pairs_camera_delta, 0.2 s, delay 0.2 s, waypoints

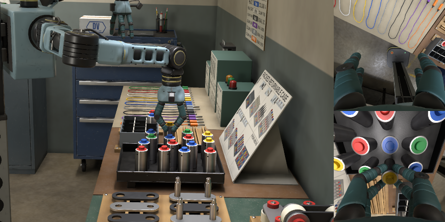R 10 48 1686, -3 97 26, -100 -2 -2, 9, tips 19 -11 130, 19 14 130, -19 16 130, -19 -14 130. L -187 -320 2226, -3 97 26, 44 24 -86, 112, tips 19 66 131, 19 -66 131, -19 -66 131, -19 66 131. Base. Camera 603, 3 -97 -26

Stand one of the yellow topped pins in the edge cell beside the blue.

R: position x=-11 y=-60 z=+29 rotation rx=+0.2 ry=+0.1 rz=-0.1 grip=-9 thumb thumb_x=-1 thumb_y=+11 thumb_z=-5 index index_x=+0 index_y=-16 index_z=-8 middle middle_x=+0 middle_y=-18 middle_z=-8 ring ring_x=+0 ring_y=+18 ring_z=-8 | L: position x=-1 y=+0 z=+2 rotation rx=-0.1 ry=+0.0 rz=-0.2 | base forward=+0 left=+0 turn_left=+0.0
